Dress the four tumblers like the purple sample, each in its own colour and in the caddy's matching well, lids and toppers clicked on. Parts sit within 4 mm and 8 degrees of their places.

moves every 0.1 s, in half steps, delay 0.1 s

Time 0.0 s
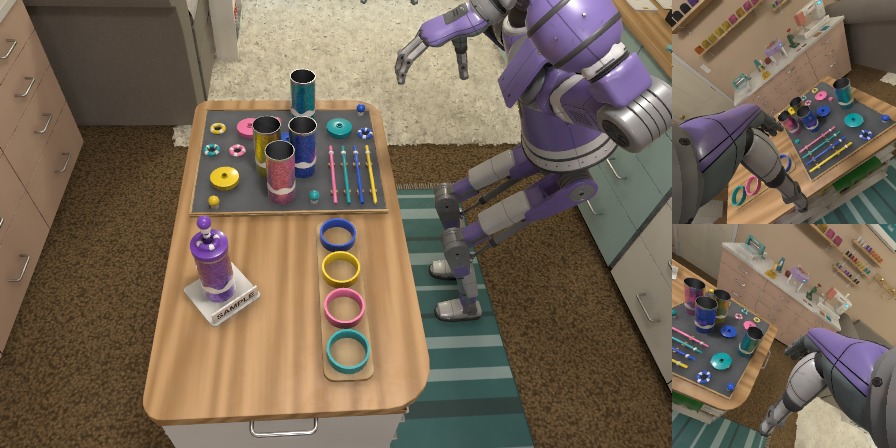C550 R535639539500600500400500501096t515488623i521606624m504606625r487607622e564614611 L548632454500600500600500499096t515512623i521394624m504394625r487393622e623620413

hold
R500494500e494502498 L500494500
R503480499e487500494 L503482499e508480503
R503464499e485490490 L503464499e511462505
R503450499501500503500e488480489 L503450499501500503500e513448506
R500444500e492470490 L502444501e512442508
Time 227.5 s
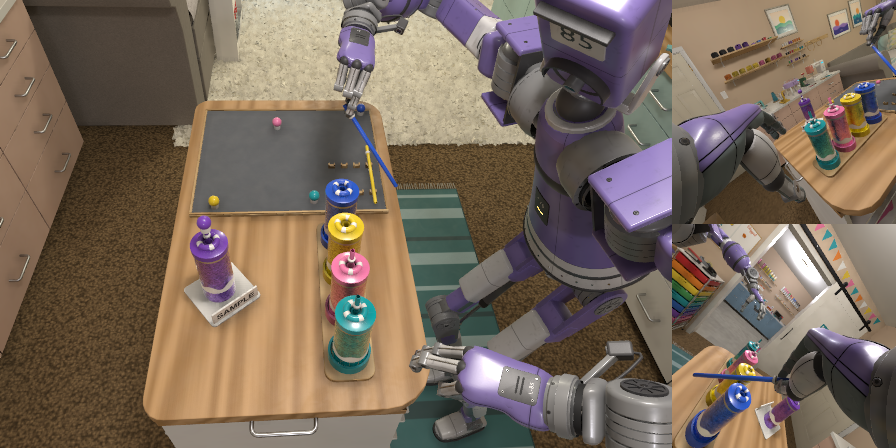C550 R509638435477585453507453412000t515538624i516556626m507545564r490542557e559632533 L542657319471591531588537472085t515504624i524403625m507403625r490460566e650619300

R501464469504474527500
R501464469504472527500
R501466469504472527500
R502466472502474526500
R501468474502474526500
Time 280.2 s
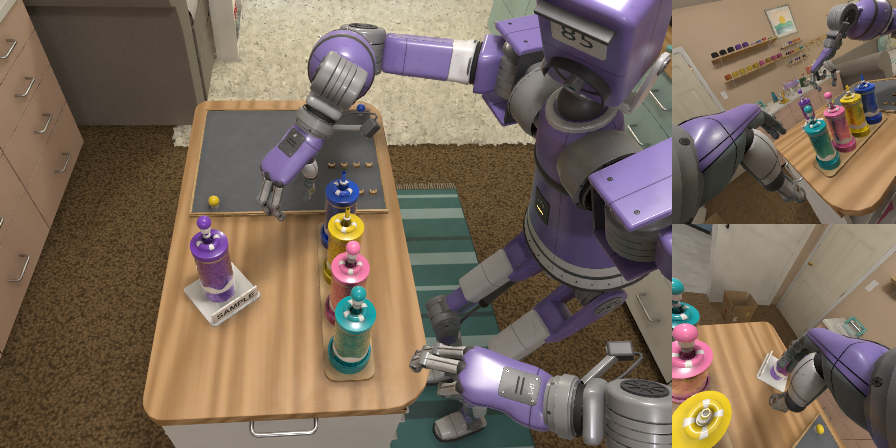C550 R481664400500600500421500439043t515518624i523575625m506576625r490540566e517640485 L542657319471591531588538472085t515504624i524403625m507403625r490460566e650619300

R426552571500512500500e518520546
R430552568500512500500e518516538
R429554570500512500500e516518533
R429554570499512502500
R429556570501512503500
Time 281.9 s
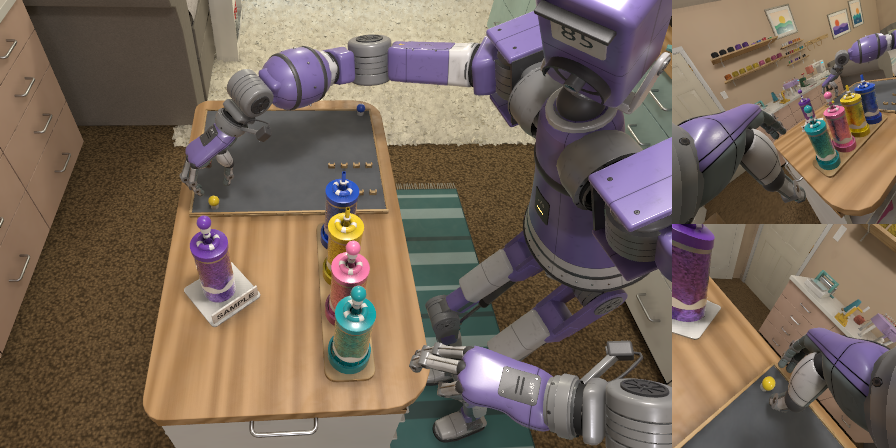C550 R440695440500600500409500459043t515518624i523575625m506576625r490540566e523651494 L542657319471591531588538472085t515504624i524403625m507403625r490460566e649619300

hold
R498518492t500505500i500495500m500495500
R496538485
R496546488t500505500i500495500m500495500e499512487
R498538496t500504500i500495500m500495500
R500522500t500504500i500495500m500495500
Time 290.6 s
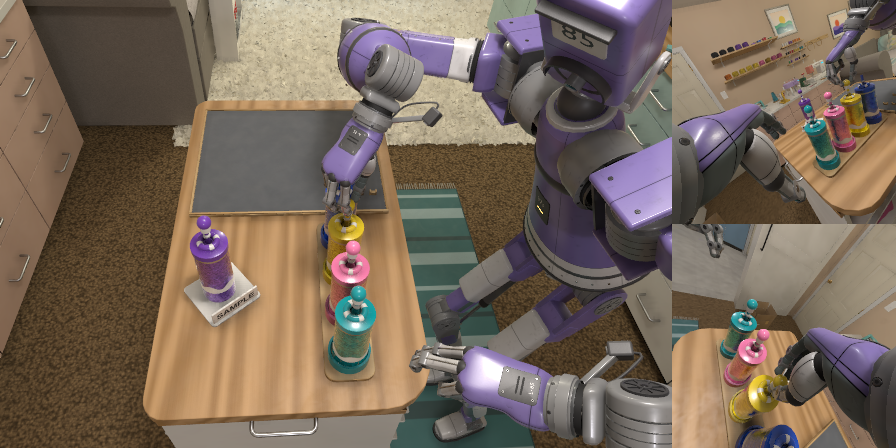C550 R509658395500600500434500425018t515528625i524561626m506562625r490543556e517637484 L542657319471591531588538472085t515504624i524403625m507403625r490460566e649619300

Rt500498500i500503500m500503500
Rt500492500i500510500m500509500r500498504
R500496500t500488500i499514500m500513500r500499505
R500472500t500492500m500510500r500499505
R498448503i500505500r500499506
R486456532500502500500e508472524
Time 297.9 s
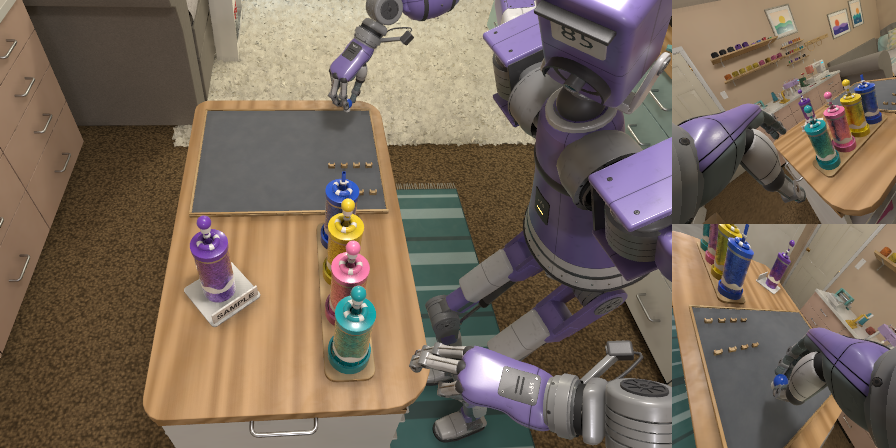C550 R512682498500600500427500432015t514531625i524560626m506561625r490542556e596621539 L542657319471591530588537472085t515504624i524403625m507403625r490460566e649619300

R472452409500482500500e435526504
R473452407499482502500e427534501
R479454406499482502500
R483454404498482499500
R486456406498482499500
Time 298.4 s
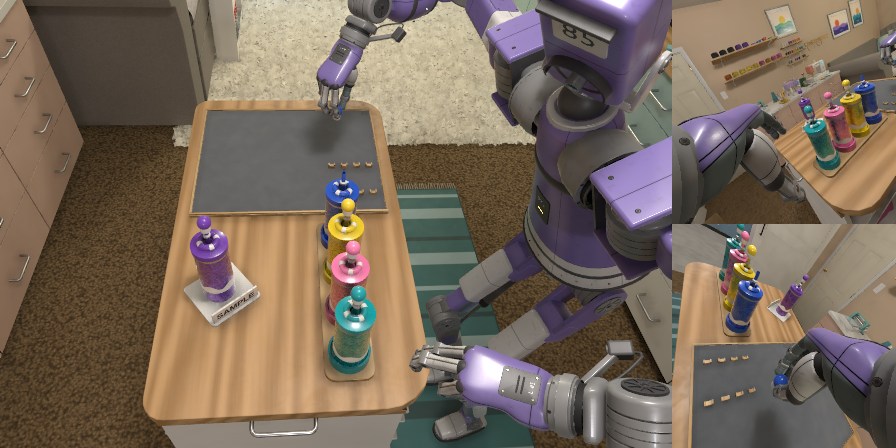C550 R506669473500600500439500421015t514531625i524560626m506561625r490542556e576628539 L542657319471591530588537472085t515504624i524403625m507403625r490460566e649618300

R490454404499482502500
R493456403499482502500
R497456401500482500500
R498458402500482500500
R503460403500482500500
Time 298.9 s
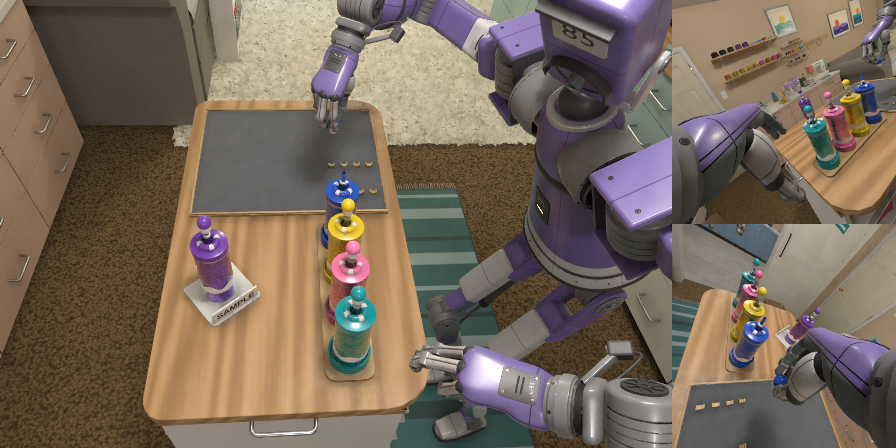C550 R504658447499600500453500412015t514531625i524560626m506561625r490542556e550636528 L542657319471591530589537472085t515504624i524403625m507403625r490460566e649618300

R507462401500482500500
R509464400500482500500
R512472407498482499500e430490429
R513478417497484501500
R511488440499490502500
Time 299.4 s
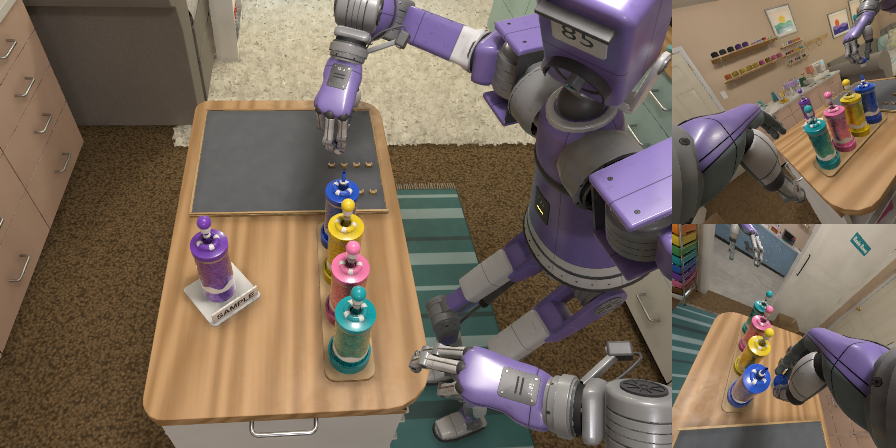C550 R506649423500600500468500405015t514531625i524560626m506561625r490542556e530635510 L542657318471591531589537472085t515504624i524403625m507403625r490460566e649619300

R507494461499494502500
R503498481
R502500494500498500500
hold
hold
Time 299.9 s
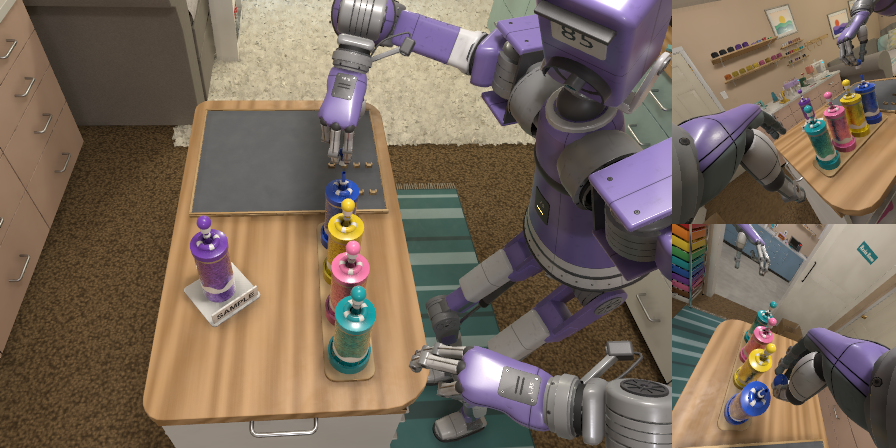C550 R508648417499600500471500404015t514531625i524560626m506561625r490542556e526634505 L542657319471591531588538472085t515504624i524403625m507403625r490460566e650619300

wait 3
R504514501
R506528502
R504530501
R502526501
R500520500
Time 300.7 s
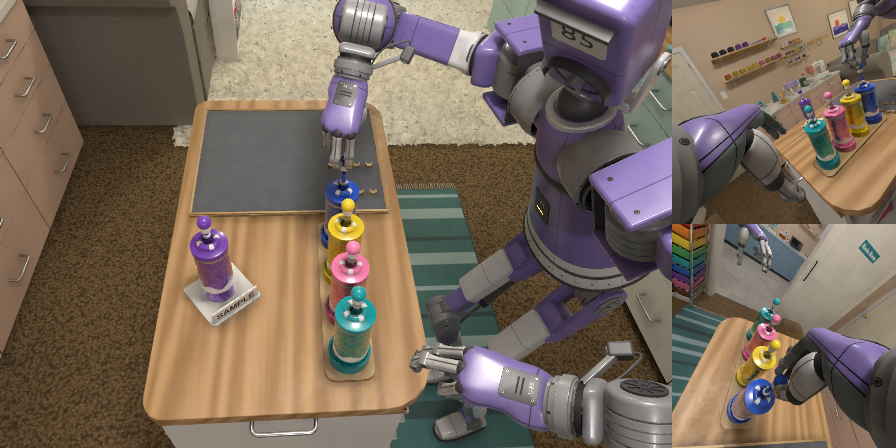C550 R508654417499600500471500404015t514531625i524560626m506561625r490542556e528637507 L542657319471591531588538472085t515504624i524403625m507403625r490460566e649619300

R500516500
R500508500
R500504500
hold
hold
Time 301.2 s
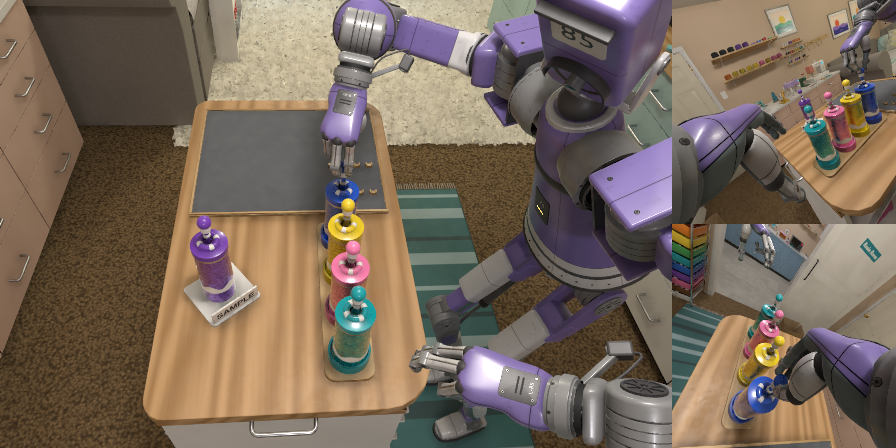C550 R508656417499600500471500404015t514531625i524560626m506561625r490542556e528638507 L542657319471591531588538472085t515504624i524403625m507403625r490460566e649619300

R500506500t503514496i499491497m500494498r500501500
R499512502t503519494i498489496m500492497
R499516502
R500516500t503520494i498488496m499491497
R502518501
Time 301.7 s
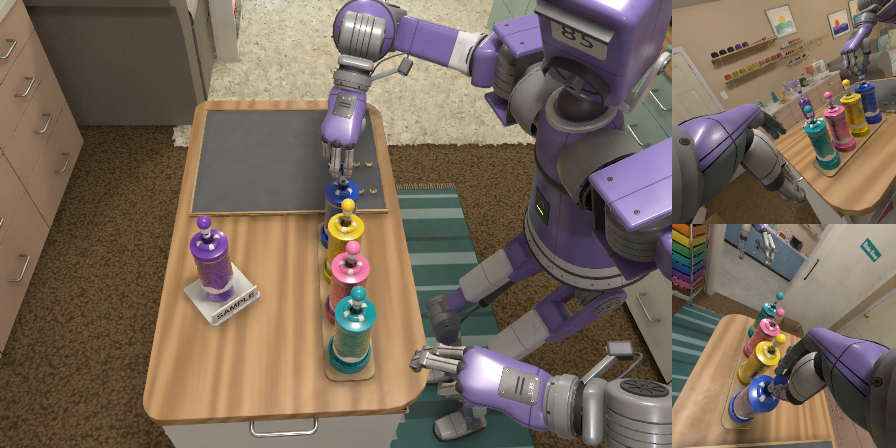C550 R508658417499600499471499404014t515531625i524559626m506561625r490543556e529639508 L542657319471591531588538472085t515504624i524403625m507403625r490460566e650619300

hold
R499510502t503520493i497489496m500492497
R499502502
R499494502
R499486502
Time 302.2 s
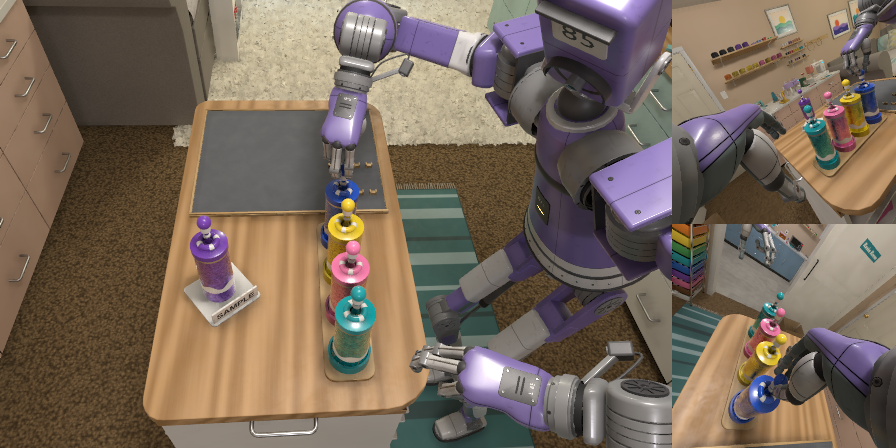C550 R509658417499600500471500404014t515531624i524559626m506561625r490543556e528639508 L542657319471591531588537472085t515504624i524403625m507403625r490460566e649619300

R500486500
hold
hold
hold
R499502502
R499506502
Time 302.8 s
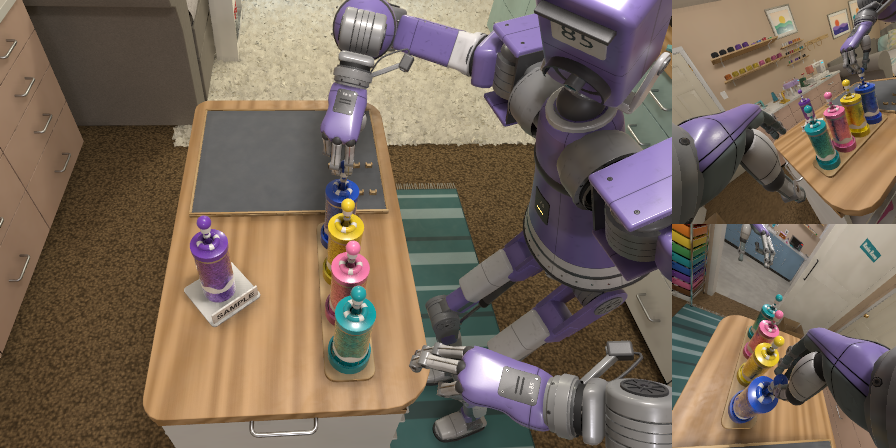C550 R508656418499600500471500404014t515531624i524559626m506561625r490543556e528639507 L542657319471591531588538472085t515504624i524403625m507403625r490460566e650619300

R500508500
R500508500
hold
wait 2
R500502500t501510497i499494498m500496498
R500504500t500499500i500499500m500499500
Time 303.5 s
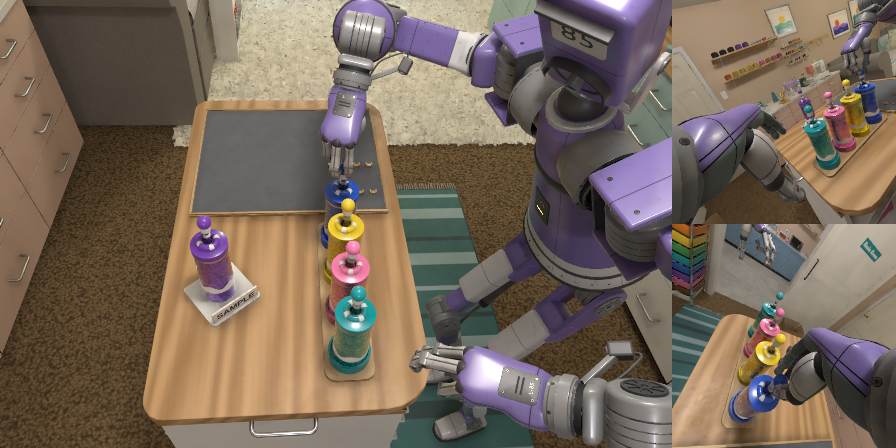C550 R508658418499600500471500404014t515531624i524559626m506561625r490543556e529639508 L542657319471591531588538472085t515504624i524403625m507403625r490460566e649619300

Ri500501500m500501500
Rt500499500i500502500m500502500
Rt500499500i500503500m500503500
Rt500498500i500503500m500503500
Rt501492500i499511500m500508500r500498504
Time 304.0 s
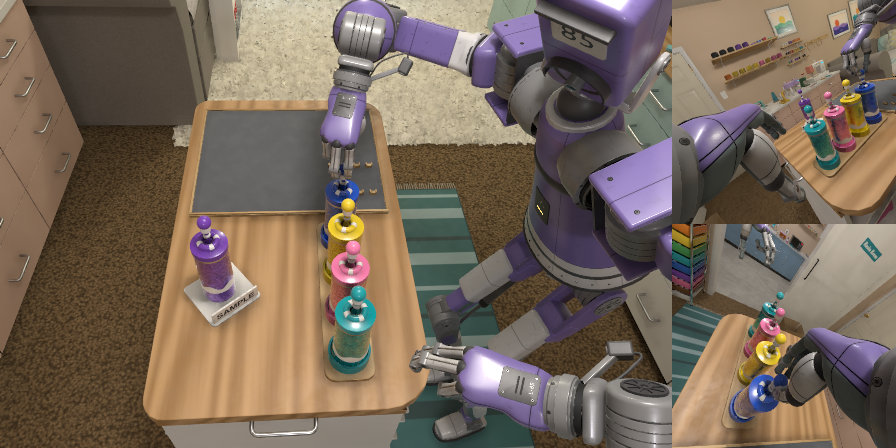C550 R508658418499600500471500404022t514527625i525563626m506565626r490543556e529639508 L542657319471591531588537472085t515504624i524403625m507403625r490460566e649619300

R500496500t501488500i499514500m500512500r500499505
R500472500t500485500i499517500m500516500r500499505
R502446501t500484500i500516500m500517500r500499505
R503430507t500487499i500513499m500513499r500499505e493462493
R504430515r500499504
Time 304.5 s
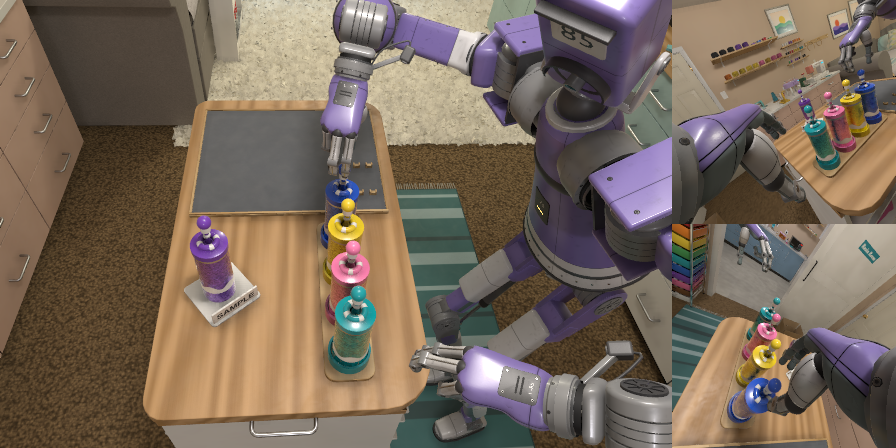C550 R509649418499600500471500404064t515507625i524586626m506586625r490541564e527635506 L542657318471591531588537472085t515504624i524403625m507403625r490460566e649619300

R511436537t500497500m500503500
R516446554
R516462552
R513476535
R505490518
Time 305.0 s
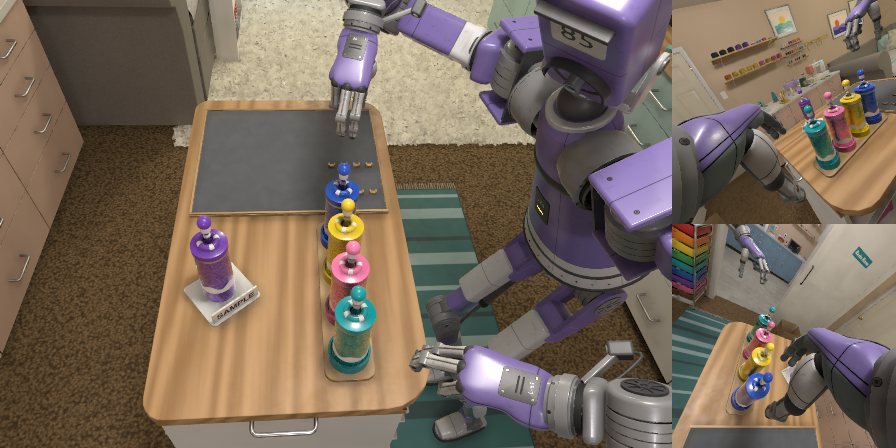C550 R512636429499600500471499404070t515504624i524589625m506589625r490540566e532630512 L542657319471591531588538472085t515504624i524403625m507403625r490460566e650619300

hold
R500500500
hold
hold
hold
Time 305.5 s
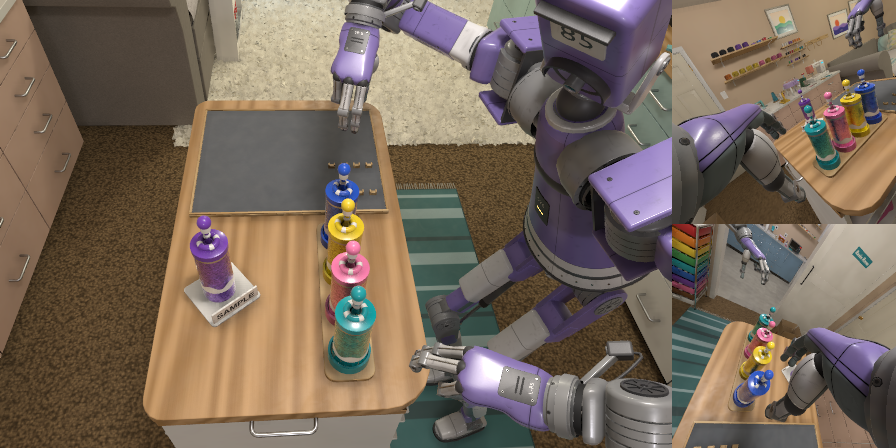C550 R512636430499600500471500404070t515504625i524589625m506589625r490540566e532630512 L542657319471591531588538472085t515504624i524403625m507403625r490460566e649619300

hold
hold
hold
hold
hold
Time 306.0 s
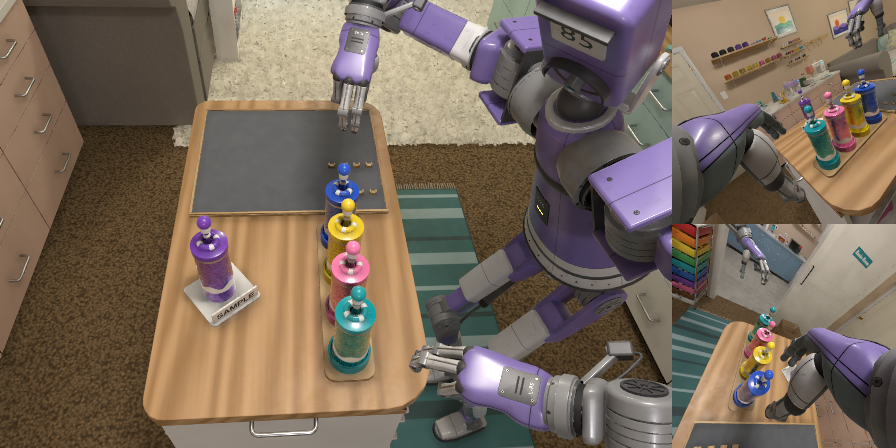C550 R512636430499600500471500404070t515504625i524589625m506589625r490540566e532630512 L542657319471591531588538472085t515504624i524403625m507403625r490460566e649619300

done
